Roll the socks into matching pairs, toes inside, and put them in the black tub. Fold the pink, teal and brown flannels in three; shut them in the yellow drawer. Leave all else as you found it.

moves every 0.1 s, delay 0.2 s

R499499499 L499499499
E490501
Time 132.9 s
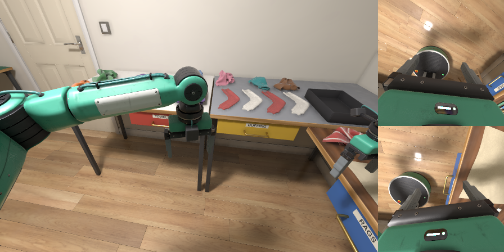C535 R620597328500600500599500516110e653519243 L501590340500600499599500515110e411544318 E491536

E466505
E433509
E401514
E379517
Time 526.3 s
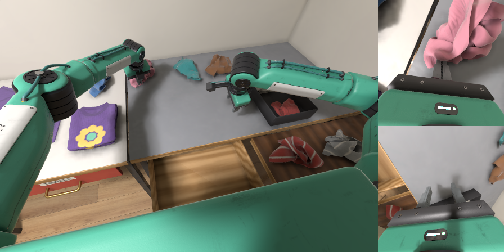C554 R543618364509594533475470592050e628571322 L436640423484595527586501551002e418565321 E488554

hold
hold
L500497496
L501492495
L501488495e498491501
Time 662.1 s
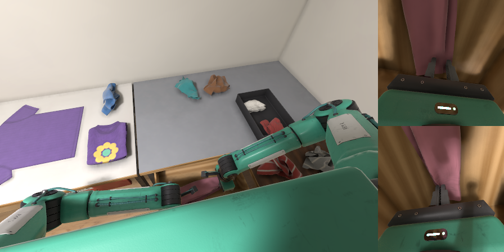C554 R540704308501600494477506597002e613594326 L485705285500600502523502403026e395631270 E488554

L499501499
hold
L500501499500500500497
hold
hold
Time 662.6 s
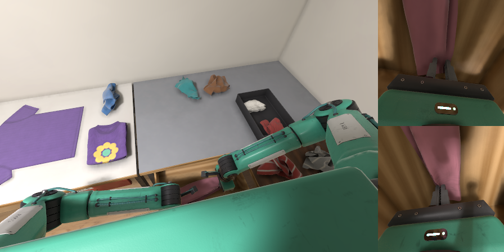C554 R540704308501600494477506597002e613594326 L485705285500600502523502403019e395631270 E488554

hold
L499501499500500500495
hold
hold
hold
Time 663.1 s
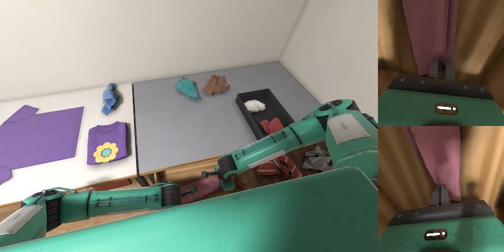C554 R540704308501600494477506597002e613594326 L485705285500600502523502403014e395631270 E488554

L499501500500500500496
hold
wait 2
L499501500500500500496
hold
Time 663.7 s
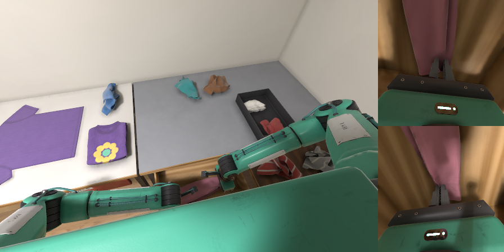C554 R540704308501600494477506597002e613594326 L485705285500600502523502403012e395631270 E488554

hold
hold
L499501499500500500497
hold
L499501500500500500505
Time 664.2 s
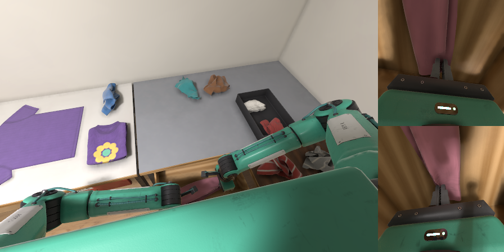C554 R540704308501600494477506597002e613594326 L485705285500600502523502403007e395631270 E488554

hold
hold
R500499499 L500499499500500500497
hold
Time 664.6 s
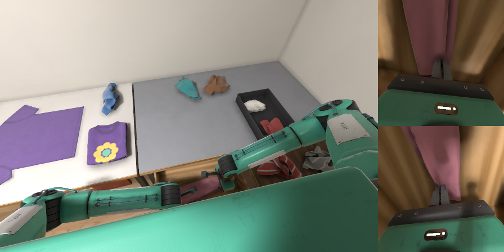C554 R540704308501600494477506597002e613594326 L485705285500600502523502403005e395631270 E488554

L500500500500500500505
hold
hold
L499500499
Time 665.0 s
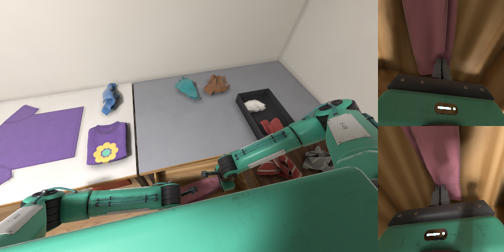C554 R540704307502600494477506597002e613593325 L485704285500600501523501403002e395631270 E488554

L499500499500500500497
hold
hold
hold
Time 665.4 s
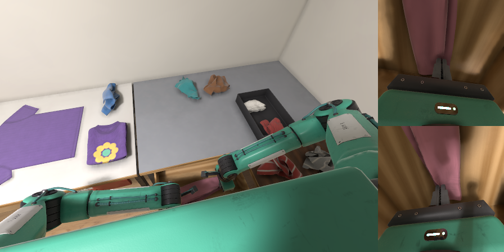C554 R540704307502600494477506597002e613593326 L485704285500600501523501403002e395631270 E488554

hold
L500500499500500500504
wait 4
R500498500502500500500 L499498499
R499496500503500501500 L499497500
R499494500503500501500 L499495501
R499493500503500501500 L499493501499499500500
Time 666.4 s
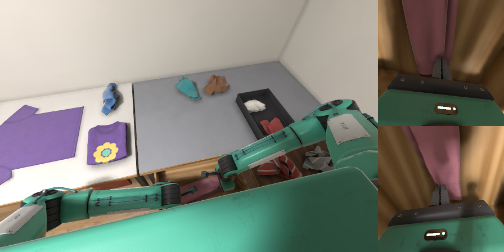C554 R540704308502600495477506597002e613593325 L485704285500600501523501403002e395631270 E488554

R499491500503500501500 L499491502
R499490500503500501500 L499490502
R499488500 L499489502
R500487500 L498488503
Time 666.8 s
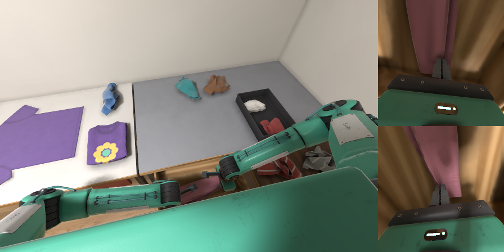C554 R540702308500600498477502597002e615593324 L485702285500600500523500403002e394630271 E488554

R500485500 L498485505
R500483500 L498483506
R500480500 L497481507
R500479500 L497479508
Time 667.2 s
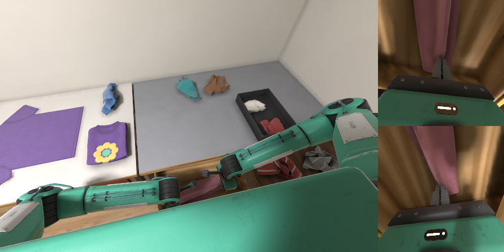C554 R540696308499600501477499597002e617590324 L484696287500600500524500403002e393628273 E488554

R500477500 L497476509
R500475500e504485503 L497475510
R500473501 L497473511
R500474500 L496474510
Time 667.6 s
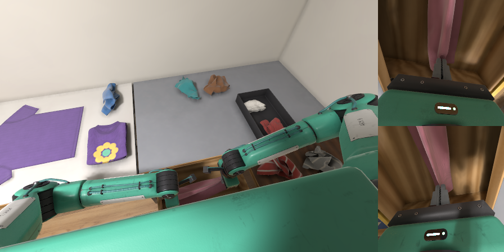C554 R540687309499600500477499597002e620586324 L483687291500600500524500403002e392625275 E488554

R500483499 L497483506
hold
hold
L500500499
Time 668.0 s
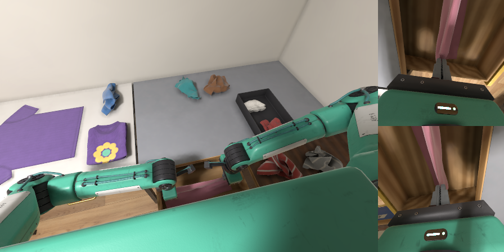C554 R540677309499600500477499597002e622580324 L482678295500600500524500403002e391622279 E488554

hold
hold
hold
hold
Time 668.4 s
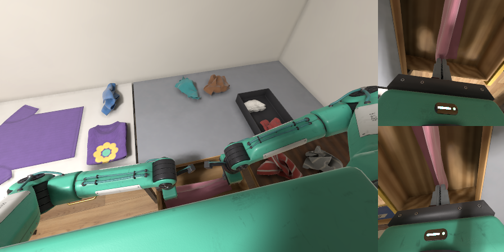C554 R540677309499600500477499597002e622580324 L482678296500600500524500403002e391622279 E488554

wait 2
R500498500 L500498499
R500492500 L500492499
R499485499 L499485499
R499481499 L499481499e498492507
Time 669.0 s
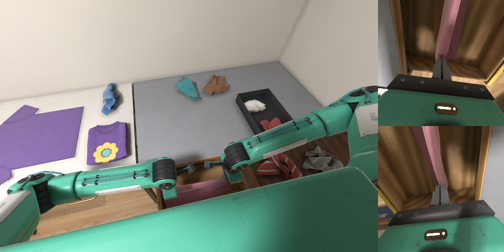C554 R540677309500600500477499597002e622580324 L482677295500600500524500403002e391622279 E488554

R499481499 L499481499
R500482499 L500482499
R500482499 L500482499
R499481499 L500481498
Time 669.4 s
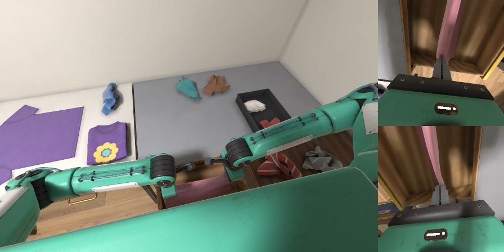C554 R540669309499600501477499597002e624576324 L482670296500600500524500403002e390619282 E488554

R499481499 L499481499
R499482499 L499481499
R499483499e501489502 L499483499
R500489499 L499489499
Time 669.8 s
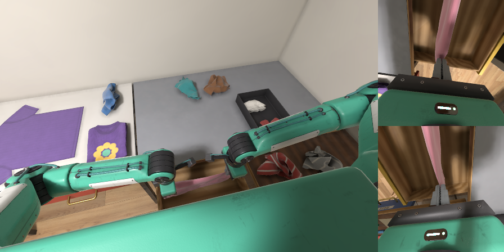C554 R540662310499600501477499597002e626573323 L482662296500600500524500403002e391618284 E488554

L499496499
hold
hold
hold
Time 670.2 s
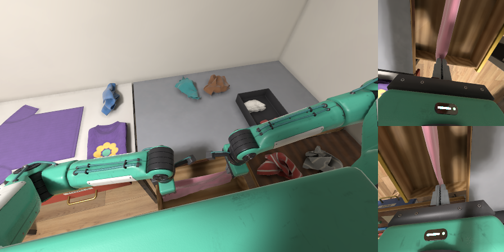C554 R540658310499600500477499597002e626570324 L482658295500600500524500403002e391616285 E488554

hold
hold
hold
hold
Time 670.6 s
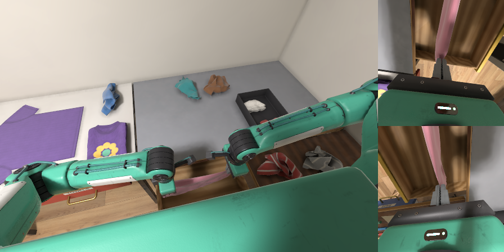C554 R540658310500600500477499597002e626570324 L482658295500600500524500403002e391616285 E488554

hold
hold
hold
hold
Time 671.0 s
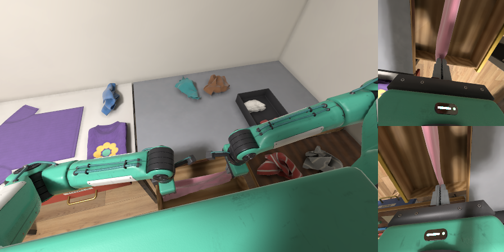C554 R540658310500600500477499597002e626570324 L482658295500600500524500403002e391616285 E488554

hold
hold
hold
hold
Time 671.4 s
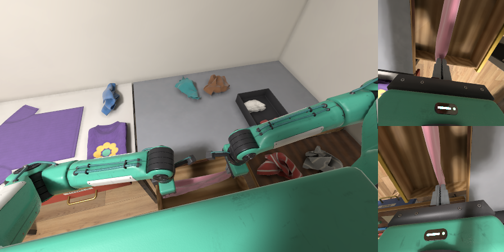C554 R540658310500600500477499597002e626570324 L482658295500600500524500403002e391616285 E488554

R501502493 L500502499
R502504488 L500504499
R502505488 L500505499
R501505491 L499505500
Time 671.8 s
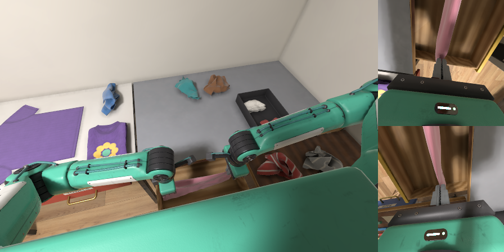C554 R541659308500600500477500597002e626570323 L482659295500600500524500403002e391616285 E488554

R500506494 L499506500
R499506496 L499506500
R500506497 L499506500
R500506499 L499506501
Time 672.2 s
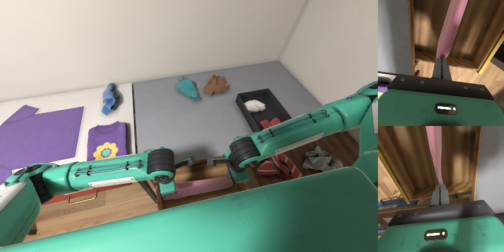C554 R541661305499600500477499597002e626573323 L482662296500600500524500403002e391617284 E488554

R498506505502500500500 L498507503501500500500
R497506511503500500500 L497507506503500500500
R495506519503500501500 L497506510503500501500
R493506525503500501500 L497506513503500501500
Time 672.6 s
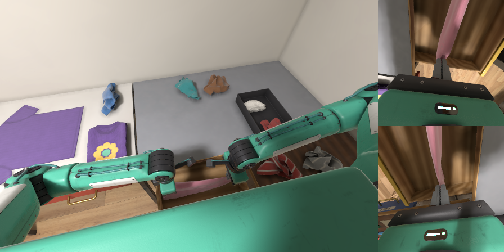C554 R541664306499600502477498597002e625574323 L481665297500600501524501403002e390618284 E488554

R493506526503500501500 L496507515503500501500
R494507523504500501500 L495508515504500500500
R495508519505500501500e494500505 L496508513504500500500
R496509515505500501500 L497509511505500501500
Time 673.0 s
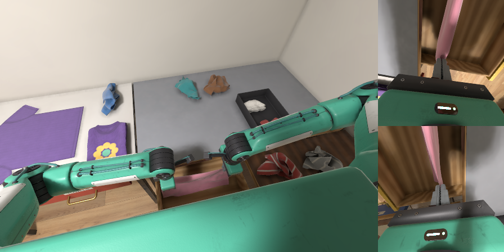C554 R538668317498600506477494597002e624575324 L480668303498600506523506403002e390617284 E488554

R496509512505500501500 L497510510505500501500
R497510511505500501500 L497511510505500501500
R498511509505500501500 L497511510505500501500
R498512507504500501500 L497511509505500501500
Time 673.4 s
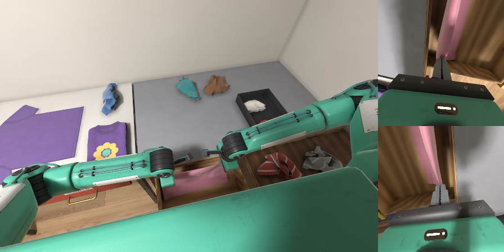C554 R537672323497599513477487596002e622576326 L479673309497599512523512404002e389617283 E488554

R498507504 L498507505
R499502501501500500500 L499502501
hold
hold
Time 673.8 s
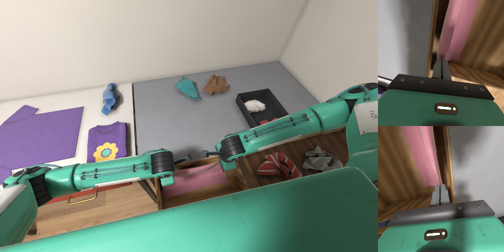C554 R536676326496598517477482596002e620579326 L478676312496598517523518404002e389617283 E488554

hold
hold
R499498499
hold
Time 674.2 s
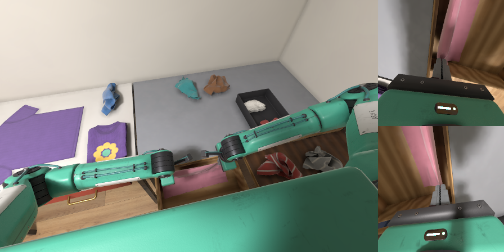C554 R536676326496598517477482596002e620579326 L478677312496598517523518404002e389618283 E488554

hold
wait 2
R499504502503500501500 L498504504503500501500
R498508505506500501500 L497509508505500502500
R498510506507500501500 L498510508506500501500
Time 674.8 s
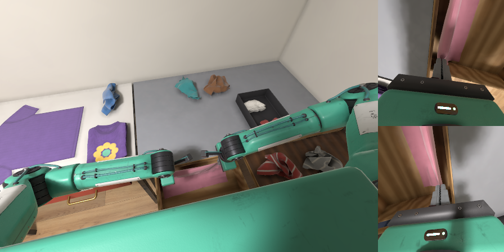C554 R536676326496598517477482596002e620579326 L478676312496598517523518404002e389618283 E488554

R498510505506500501500 L498509507506500501500
R499509503506500502500 L498509504507500502500
R500509501506500502500 L499509502507500502500
R500509499505500501500 L500508500505500501500
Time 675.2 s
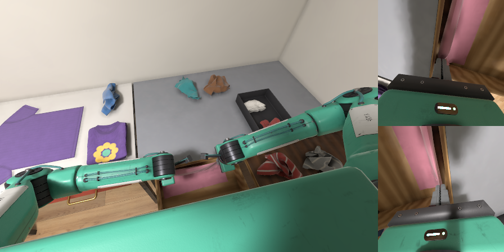C554 R535680329494597525477474594002e620582325 L477681315494597525523525406002e390618282 E488554

R500508498504500500500 L500508498503500500500
R500507497503500500500 L500508497502500500500
R500506495502500501500 L500507495503500501500e501502500
R501504493504500501500 L501504492504500501500
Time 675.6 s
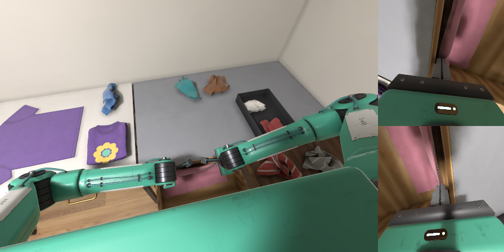C554 R535685329492594532478467592002e619586324 L477685316493595532522533408002e391620281 E488554

R502502491505500501500 L502502489505500501500
R503502488506500501500 L503502485505499501500
R503502487506500501500e502507495 L503502483506499502500
R503503487506500502500 L503503484506500502500
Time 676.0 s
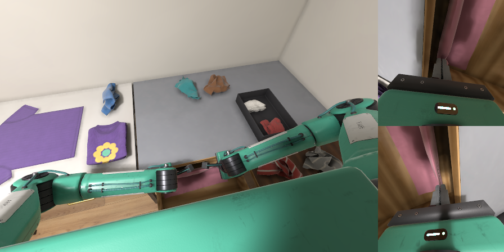C554 R536686327491593536478463590002e620589322 L478687314492593536521537409002e392622280 E488554

R502504487506500502500 L503504487506500501500
R503506487506500501500 L503506487506500501500
R502507487506500501500 L503508487506500501500
R502509489506500501500 L502509487506500502500
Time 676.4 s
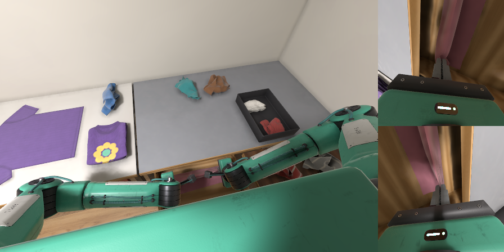C554 R537688321489589545480454586002e621594319 L479689307489589544521546414002e394625277 E488554

R502511490507500501500 L502511487507500502500
R502512491507500502500 L502512489507500502500
R501511492507500502500 L502512490506500501500
R501510494506500501500 L501510493505500501500
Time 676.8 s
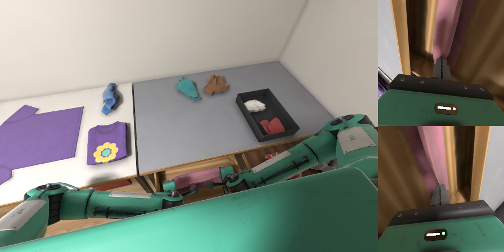C554 R538692317488584553480446582002e621600315 L481693302487584553520554418002e396629273 E488554

R501510495504500501500 L501510494504500501500
R501509495503500501500 L501509495504500501500
R501509496503500500500 L500509495503500501500e505503499
R500508496503500500500 L500508496503500501500
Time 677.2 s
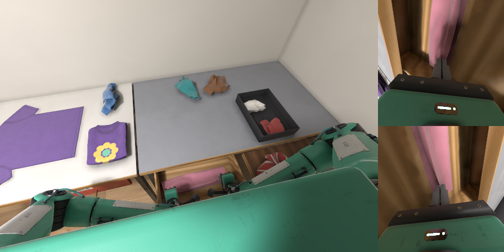C554 R539697314486579559482439577002e620605312 L481698299486580559519560423002e399633271 E488554

R500507497503500501500 L500507498503500500500
R500504498 L500505498
Re497500503
hold
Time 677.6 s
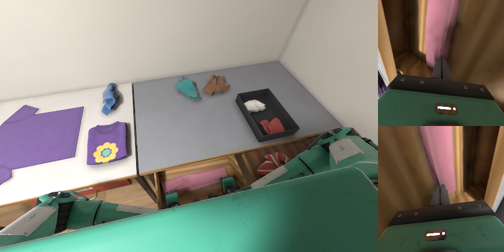C554 R539701313485576563482436574002e619608310 L482701298485577562518564425002e401634270 E488554

hold
hold
hold
R499498499500500500510 L499498499500500500510
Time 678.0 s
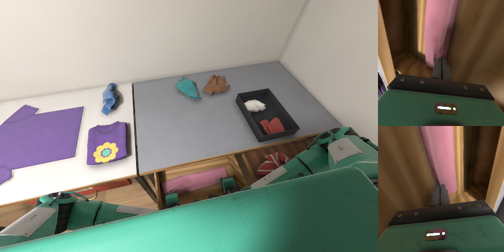C554 R539701313485576563483435574002e618608311 L482702297485577563518564426002e401634269 E488554

R500497499500500500512 L499497499500500500512
R501496496500500499500 L500496497
R501495493499500499500 L501495493499500500500
R501493489498500499500 L502493489498500500500
R502492488497500499505 L502492488497500499505
